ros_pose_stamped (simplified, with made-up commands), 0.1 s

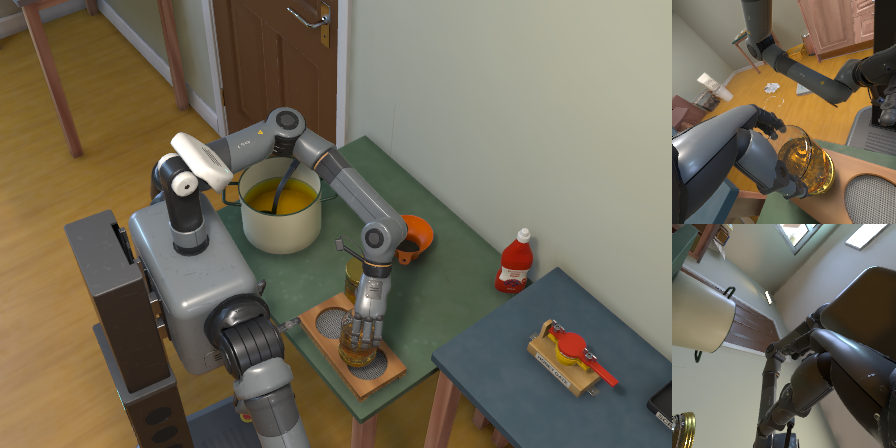R 225 17 160, 92 27 28, -38 75 54, 96, tips 17 -13 122, 29 101 125, 6 107 125, -18 107 121. L 366 -128 168, -3 5 -100, 56 83 2, 82, tips 19 0 124, 28 -98 125, 6 -98 125, -17 -93 121. Base. Camera -176 -966 1644, 32 57 -75, 88 -48 1
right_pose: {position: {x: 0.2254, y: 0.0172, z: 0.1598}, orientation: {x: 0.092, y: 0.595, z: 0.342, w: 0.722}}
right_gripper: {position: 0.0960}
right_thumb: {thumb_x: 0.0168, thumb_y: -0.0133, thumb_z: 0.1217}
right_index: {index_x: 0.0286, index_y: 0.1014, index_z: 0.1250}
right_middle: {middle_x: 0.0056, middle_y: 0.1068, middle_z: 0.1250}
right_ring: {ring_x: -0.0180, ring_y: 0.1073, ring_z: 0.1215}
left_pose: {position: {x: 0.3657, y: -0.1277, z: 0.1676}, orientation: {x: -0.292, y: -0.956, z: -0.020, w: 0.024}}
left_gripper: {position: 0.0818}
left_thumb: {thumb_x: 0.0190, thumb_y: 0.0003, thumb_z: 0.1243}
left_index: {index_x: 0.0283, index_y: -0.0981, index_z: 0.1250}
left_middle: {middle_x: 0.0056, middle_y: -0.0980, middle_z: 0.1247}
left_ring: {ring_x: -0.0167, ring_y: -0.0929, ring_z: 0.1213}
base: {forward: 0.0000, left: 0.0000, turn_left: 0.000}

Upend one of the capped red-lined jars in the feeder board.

right_pose: {position: {x: 0.2248, y: 0.0175, z: 0.1600}, orientation: {x: 0.092, y: 0.594, z: 0.342, w: 0.722}}
right_thumb: {thumb_x: 0.0169, thumb_y: -0.0135, thumb_z: 0.1217}
right_index: {index_x: 0.0288, index_y: 0.1054, index_z: 0.1234}
right_middle: {middle_x: 0.0056, middle_y: 0.1062, middle_z: 0.1256}
right_ring: {ring_x: -0.0179, ring_y: 0.1073, ring_z: 0.1215}
left_pose: {position: {x: 0.3678, y: -0.1424, z: 0.1613}, orientation: {x: -0.289, y: -0.957, z: 0.003, w: 0.007}}
left_gripper: {position: 0.0670}
left_thumb: {thumb_x: 0.0232, thumb_y: -0.0440, thumb_z: 0.1192}
left_index: {index_x: 0.0262, index_y: -0.0706, index_z: 0.1265}
left_middle: {middle_x: 0.0051, middle_y: -0.0809, middle_z: 0.1239}
left_ring: {ring_x: -0.0170, ring_y: -0.0933, ring_z: 0.1214}
